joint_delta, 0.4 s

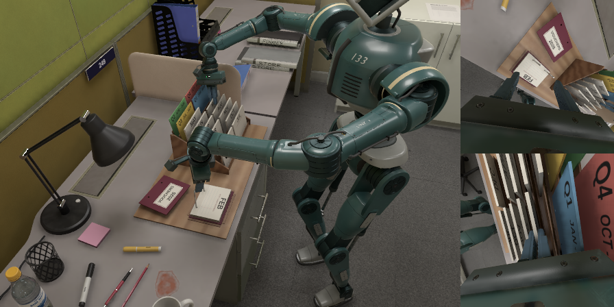R joints 54 71 -68 84 102 -72 -51, 442 -403 162, 2 37 -93, 83 -52 -19, 5. L joints 85 20 -94 59 -78 67 -145, 606 76 229, 8 -34 -94, -3 -94 33, 70. Torso joints 467. Base. Camera 703 883 1047, -18 -72 -67, -96 26 -2

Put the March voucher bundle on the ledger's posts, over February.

R544540533567481459547495 L500501500501500500500500 B500500500
